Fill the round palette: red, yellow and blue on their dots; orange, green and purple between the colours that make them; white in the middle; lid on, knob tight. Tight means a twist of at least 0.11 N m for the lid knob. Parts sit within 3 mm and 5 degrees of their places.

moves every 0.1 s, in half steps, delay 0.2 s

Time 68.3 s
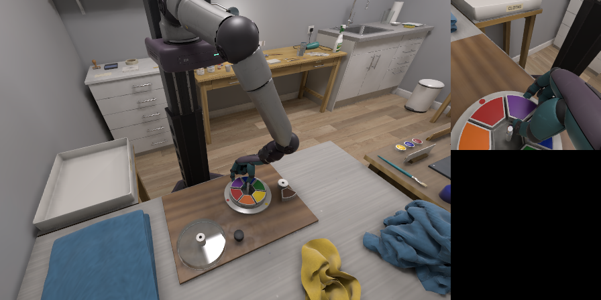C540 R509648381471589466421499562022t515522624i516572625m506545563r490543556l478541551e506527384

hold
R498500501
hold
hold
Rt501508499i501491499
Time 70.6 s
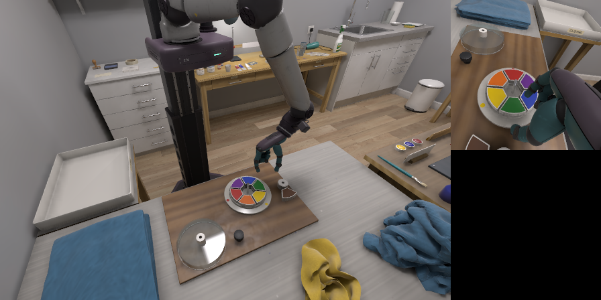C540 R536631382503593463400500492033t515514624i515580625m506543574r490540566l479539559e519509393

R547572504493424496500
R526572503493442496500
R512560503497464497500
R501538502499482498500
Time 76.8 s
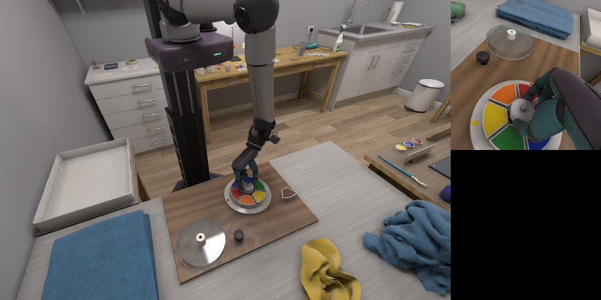C540 R516644373517591462408501461020t515523624i515569625m506545563r490542556l478542551e517513391

R498502499
hold
hold
R498498501t501512498i501489498
R498496501t501505499i501495499
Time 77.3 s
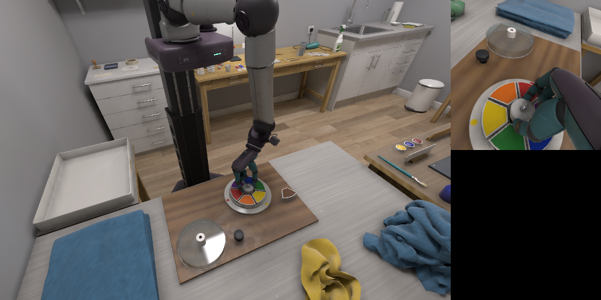C540 R516645373517591462408501461020t515523624i515569625m506545563r490542556l478542551e517514391

Rt500499500i500501500
R498494499t500497500i500502500
R498480501t500495500i500504500
R496462499t500499500i500501500m500500501r500500501l500500501
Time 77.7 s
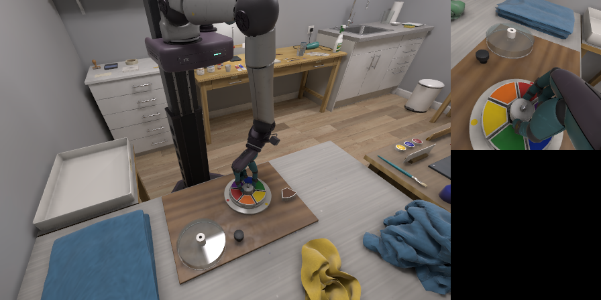C540 R516645373517591462408501461021t515521624i515571625m506545563r490542556l478542551e517514391

R493444496m500499503r500499502l500499502
R488436491500498500500m500499506r500499504l500499503
R474440474500496500500i500501500m500500506r500497504l501498506
R457452453500494500500i500501500m500500506r500499506l500499504
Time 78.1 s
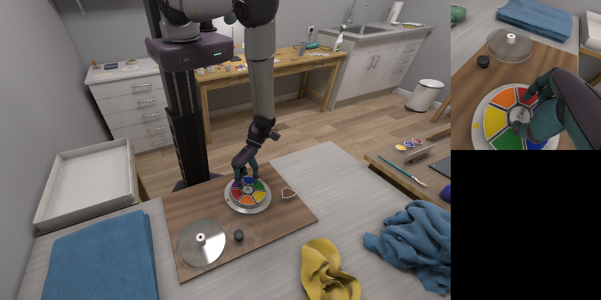C540 R515639373517591462408501461024t515519624i515572625m506544565r490542557l478541552e516509390

R433470426500490500500m500500505l500500503
R415484407500486500500m500499504r500501503l500500502
R402492393498484499500r500500502
R398496386498484499500r500500502
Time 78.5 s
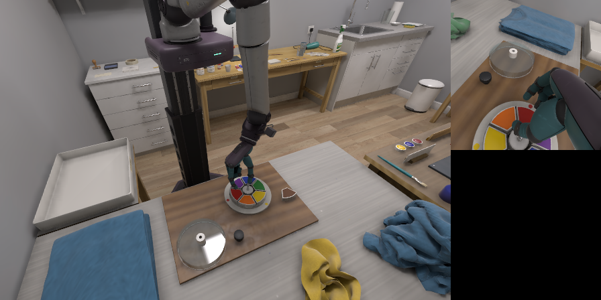C540 R509632365519591463410501457024t515520624i515573625m506544572r490540564l478540557e511501388

R394498385498482499500l501500501
R394500385498482499500
R399502390500484500500
R406508401500484500500l500499501
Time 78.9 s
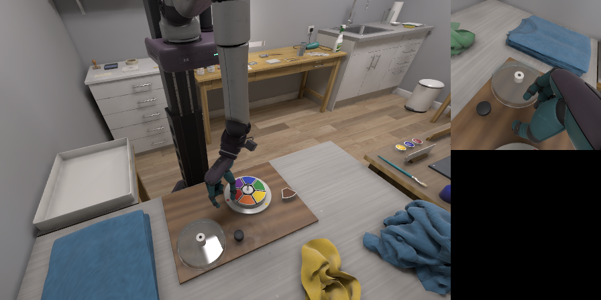C540 R493632346522591464414501449024t515520624i515573625m506543574r490540566l479540558e501498382

R423524417498486501500
R440540439498490501500
R463546461498494499500
R480544480
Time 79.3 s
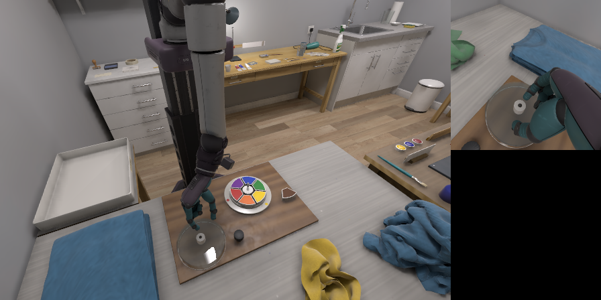C540 R479634331525591466419501442024t515520624i515573625m506543574r490540566l479539559e489500376

R492530492
R496516499
R498506501
hold
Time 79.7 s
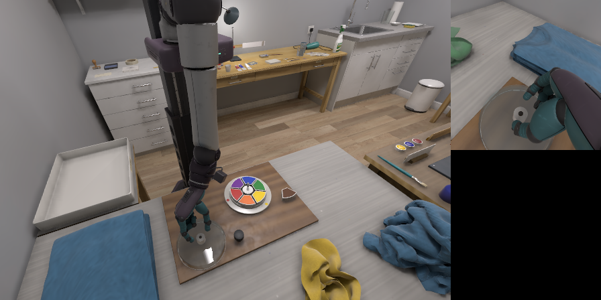C540 R476640327526591466420501440024t515520624i515573625m506543574r490540566l479539560e485507374

hold
hold
R499512502499498502500
R499526502t500505500i500495500
R501534502t500505499
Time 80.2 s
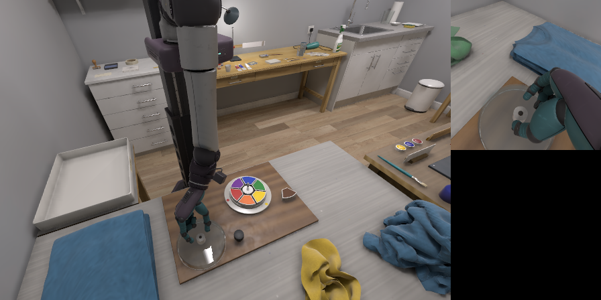C540 R476641327526591466420501440024t515520624i515573625m506543574r490540566l479539560e485508374

R501532502t500504500i500496500
R499522502t500508500i500492500
Rt500505499i501494499l500500499
Rt500502500i500496500l500501500
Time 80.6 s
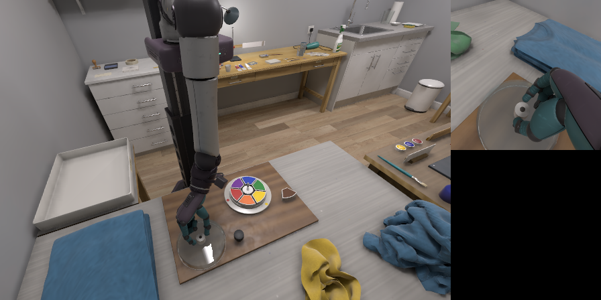C540 R476646327525591466420500440017t515524624i515569625m507543574r490540566l479539560e485513374

Ri500498500
R499500502t500508498i501492498m500500499r500500499l500500499
R499494502t500516496i502485495m500500497r500500497l501500497
R499474502t501520494i503481493
R499450502t501516496i502485495m500500497r500500497
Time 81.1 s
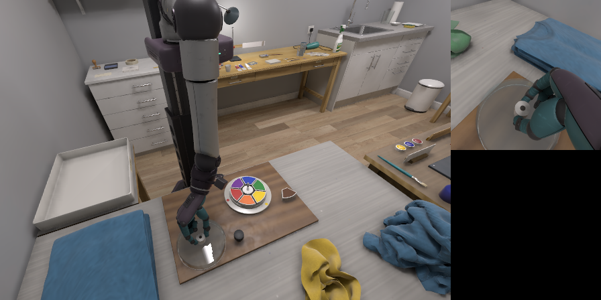C540 R476647327525591466420500440011t516528624i516563625m507543573r490540565l478539559e485514374

R503420505499496502500t501509498i501491498m500500497r500500497l501501498
R509402513500492500500t501507498i501493498m500500497l500500498
R520402526500488500500t501509498i501491498m500500497r500500497l500500498
R534418542500484500500t501511497i502488496m500500497r500500497l500500498
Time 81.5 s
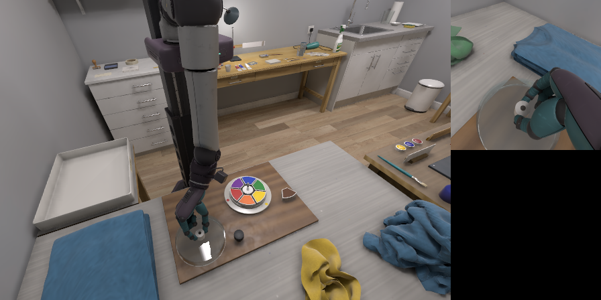C540 R476639327525591467421500439010t515529624i516563625m507543569r491540562l479540556e485508374

R553446566500478500500t501514496i502486495m500500497l500501498
R571468585500474500500t501516496i502484495m500500497r499501497l500501498
R584486603500472500500t502518494i502483494m500500497l500501498
R594494612500470500500t502519494m500501498
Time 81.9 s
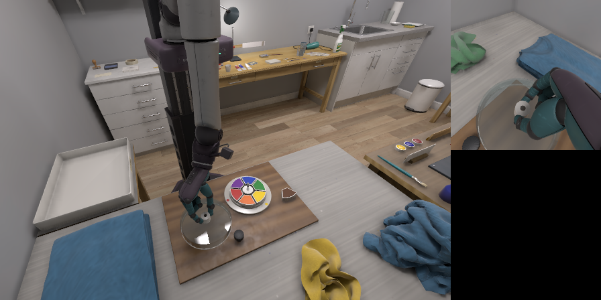C540 R482627334528591469427499432009t516529624i516563625m507544566r491540559l479540553e487495376

R599498619500468500500i503482494r500501499l500501499
R601500620500468500500m500501499
R595500616501468498500
R589502608501470498500r500502499
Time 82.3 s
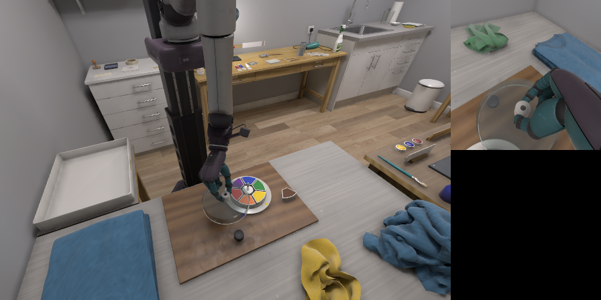C540 R498626352532591474439499421009t516530624i515563625m507544563r490541557l478541551e495493380

R573512590501476498500
R556524571500482500500
R535538547
R518544525500494500500
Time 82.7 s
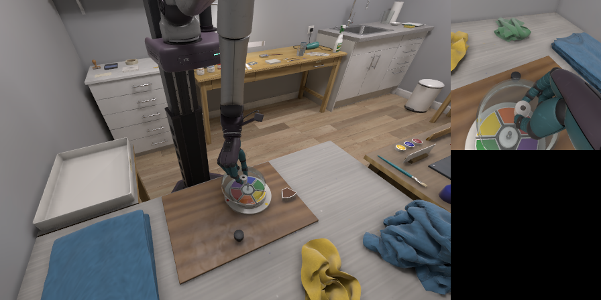C540 R512627369536591480452500412009t516530624i515563625m507545563r490543556l478542551e505496384

R507534512
hold
hold
hold
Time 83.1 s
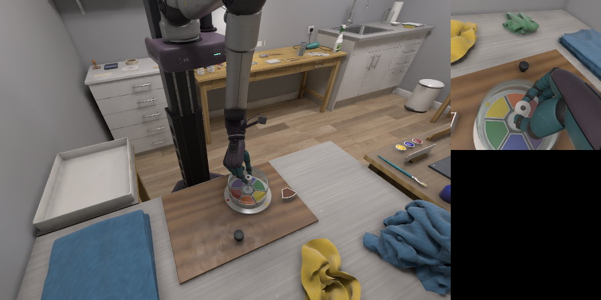C540 R515633373537591481455499411009t516530624i515563625m507545563r490543556l478542551e509503386

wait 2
R498502499
R499504498
R499508498498500499500
R498510499
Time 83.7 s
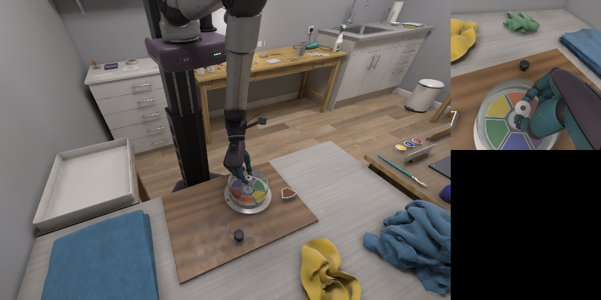C540 R515634373537591481455500411009t516530624i515563625m507545563r490543556l478542551e509504386

R498512501
R498512501
R498514501
R498514501
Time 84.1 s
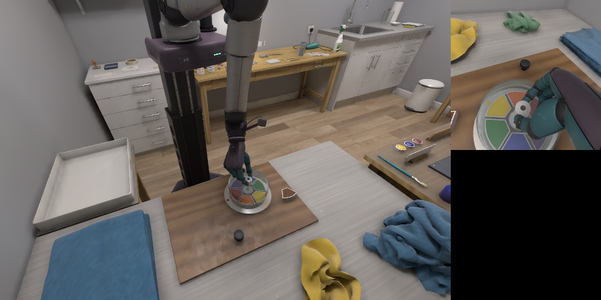C540 R516635373537591481455499411009t516530624i515563625m507545563r490543556l478542551e510506386

R498514501
R498514501
R498514501
R498514499
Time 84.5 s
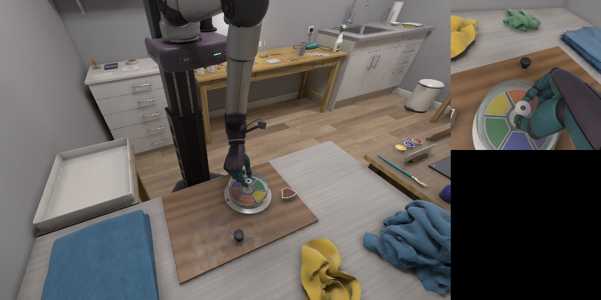C540 R516638373537591480455499411009t516530624i515563625m507545563r490543556l478542551e510509386

R498512499
R498512499
R498514501
R498514501
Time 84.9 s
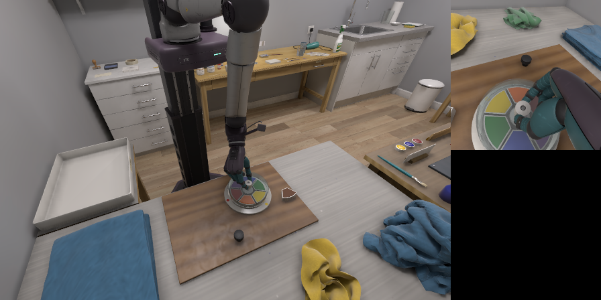C540 R516640373537591480455499411009t516530624i515563625m507545563r490543556l478542551e510511386

R498514501
R498514501
R498510501
R498506501
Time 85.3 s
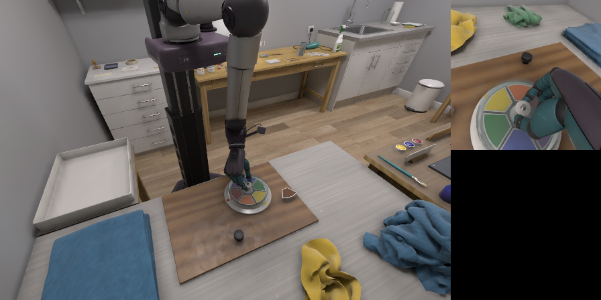C540 R516643373537591480455499411009t516530624i515563625m507545563r490543556l478542551e510514386

hold
hold
R498498501
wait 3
R498500499t500513496i502486495
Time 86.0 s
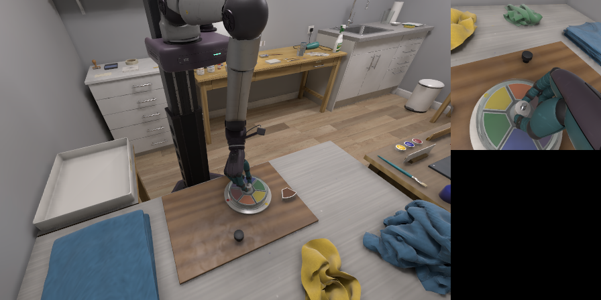C540 R516644373537591480455499410009t516530624i515563625m507545563r490543556l478542551e510515386

R498502499t500504499i501495499
Rt500499500i500501500
R498498501t500497500i500503500
R498480501t500495500i500505500
R498458501t500496500
R498432499t500498500i500503500m500500502r500499501l500499501
R498420499i500502500m500499506r500499502l500500503
R498436501t499499500m500498507r500498506l500499503
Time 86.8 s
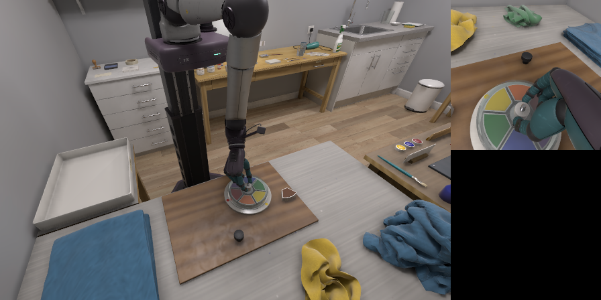C540 R515642373537591480455499411017t516525624i515568625m507545563r490543556l478542551e510512386

Ri500501500m499499507r500499504l501497504
Rm499500506r500498506l501498505
Rm500500502r500499505l500500503
Rm500500502l500501503
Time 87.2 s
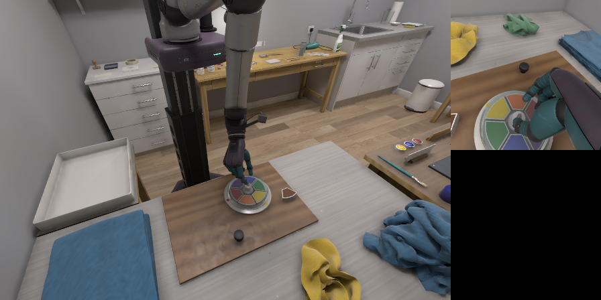C540 R515631373537591480455499411018t515524624i515570625m507543570r490541560l478540554e509502386

Rm500500502l500500502
Rr500500501
Rt500496501i500505501m500501505
Rt500486502i500517502m499505522
Rt500474501i504524501m498527543
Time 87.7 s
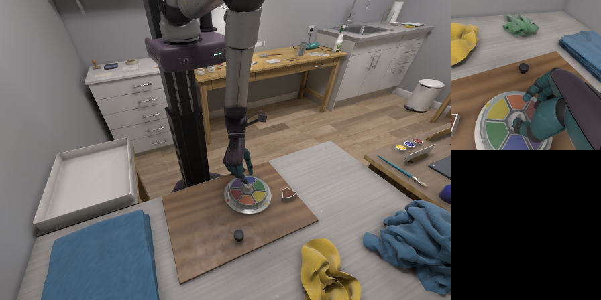C540 R515631373537591480455499411018t515523624i515570625m506543574r490540565l478539559e509502386

Rt500471499i506526499m498551546
Rt500477497i506518498m500552529
Ri505512497m502538509
Rm502520500
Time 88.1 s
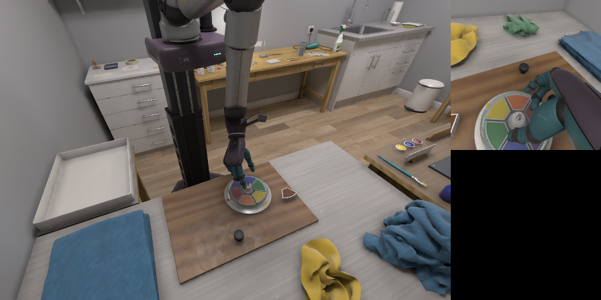C540 R515631373537591480455499411064t515500626i518594627m504565616r490540566l478539559e509502386

hold
hold
R496498491499498502500t500515501i501492500m500488500
R494498482499494502500t500517501i501490500m500488500
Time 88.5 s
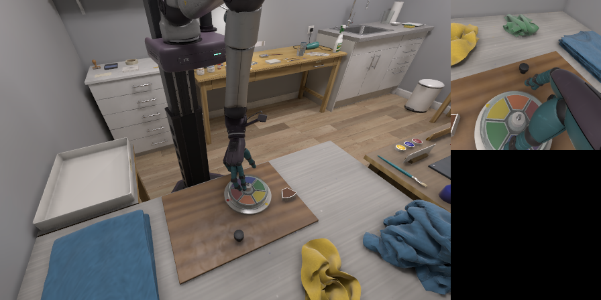C540 R515631373537591480455499411096t515488623i523602625m506605625r490540566l478539559e509502386

R490498466496486507500t500515501m500488500
R487500455495476511500t500512500i500492499m500488500
R485498446492464516500t500514500i500490500m500488500
R484498442490456520500t500513500i500489500m500488500
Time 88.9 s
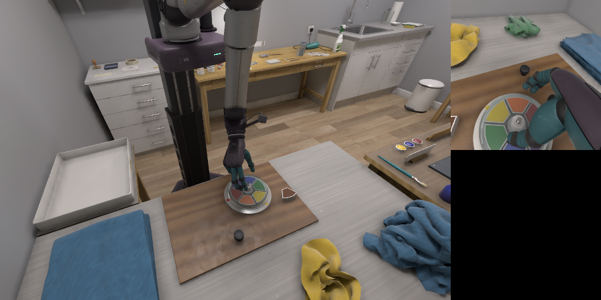C540 R515631371536591481458498409075t515504624i524592626m506594625r490540566l478539559e509501386

R484498442490450522500t500504500i500488500m500489500
R485498440490446522500t500502500i500495500m500495500
R485498440492446523500t500502500i500495500m500495500
R485498440492446523500t500504500i500499500m500499500
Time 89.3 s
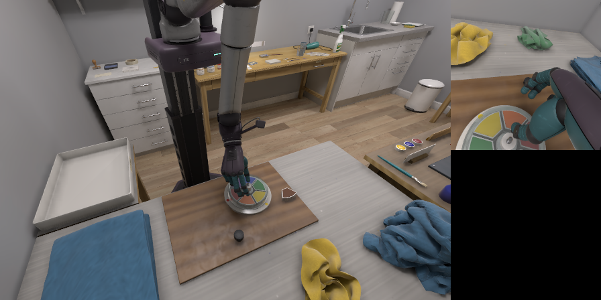C540 R513631362531594484479490403049t515517624i524580626m506580625r490540566l478539559e508500386

R485498440494446523500t500502500i500498500m500498500
R485498440494444521500t500505499i500496499m500496499
R485498440497444520500t500499500i500499500m500499500
R485500440497444520500t500499500
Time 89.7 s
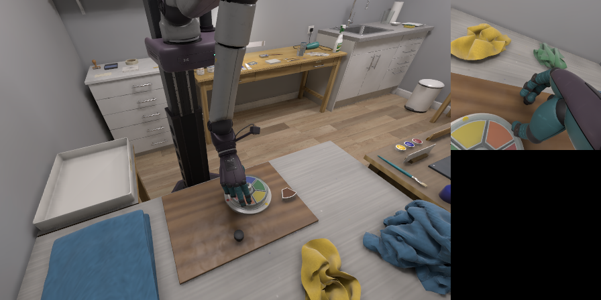C540 R511631352523597488511485402042t515519624i524576626m506576625r490540566l478539559e506500385

R485500440499444518500
R485504440499444518500
R484510442502444517500e457514476
R485520448502442517500e462528478
